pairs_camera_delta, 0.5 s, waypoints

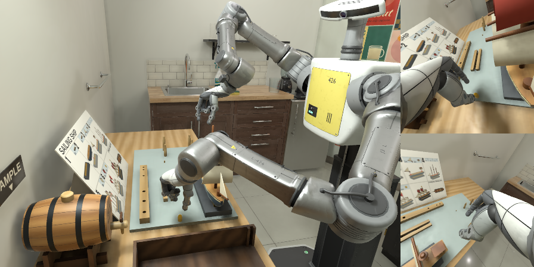R 15 -57 1009, -24 96 16, -68 -28 68, 24, tips 14 22 134, 17 79 136, 7 47 80, -11 44 71. L -61 205 771, 3 90 44, 68 31 -67, 19, tips 14 -26 135, 17 -76 136, 7 -47 80, -11 -43 71. Base. Camera 536, 2 -94 -34

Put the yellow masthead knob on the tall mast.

R: position x=-21 y=-4 z=+49 rotation rx=+0.3 ry=-7.8 rz=-4.8 thumb thumb_x=+0 thumb_y=+0 thumb_z=+0 index index_x=+0 index_y=+0 index_z=+0 middle middle_x=+0 middle_y=+0 middle_z=+0 ring ring_x=+0 ring_y=+0 ring_z=+0 | L: position x=-1 y=+19 z=+8 rotation rx=-0.2 ry=+0.1 rz=+0.7 grip=-1 thumb thumb_x=+0 thumb_y=+0 thumb_z=+0 index index_x=+0 index_y=+0 index_z=+0 ring ring_x=+0 ring_y=+0 ring_z=+0 | base forward=+0 left=+0 turn_left=+0.0
